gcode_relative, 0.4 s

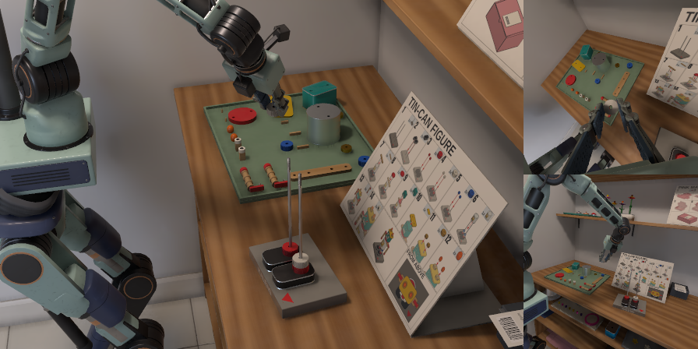R 478 -155 268, 31 51 -80, 73 -67 -14, 29. Base. Camera 222 -1551 1012, 14 83 -54, 98 -18 -4

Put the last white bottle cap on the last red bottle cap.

G91 G1 X-1.9 Y-71.8 Z22.6 A-3.7 B0.2 C-16.1 S0.5
